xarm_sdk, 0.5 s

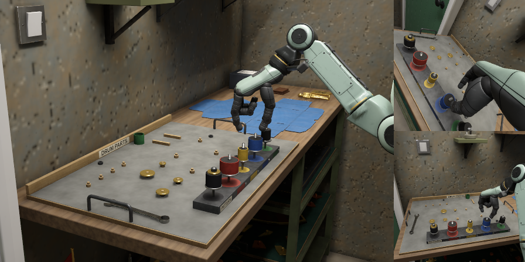R 460 65 126, -1 1 -100, 82 57 0, 25, tips 20 26 149, 20 88 150, 8 52 89, -13 48 80. Base. Camera -164 1154 514, 57 -76 -31, -80 -60 1
arm.set_servo_cartesian([459.6, 65.0, 125.5, 180.0, -0.7, 125.1])
arm.set_gripper_position(183)
arm.move_thumb(19.8, 25.9, 148.5)
arm.move_index(19.9, 87.6, 149.9)
arm.move_middle(7.8, 52.1, 89.3)
arm.move_ring(-13.4, 48.1, 79.6)
base.move(0.0, 0.0, 0.0)

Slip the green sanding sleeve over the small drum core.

arm.set_servo_cartesian([524.0, 75.9, 134.7, 180.2, -3.1, 104.5])
arm.set_gripper_position(174)
arm.move_thumb(19.1, 26.3, 149.1)
arm.move_index(19.4, 85.4, 150.4)
arm.move_middle(7.9, 52.5, 89.9)
arm.move_ring(-13.4, 48.1, 78.7)
base.move(0.1, 0.0, 0.0)
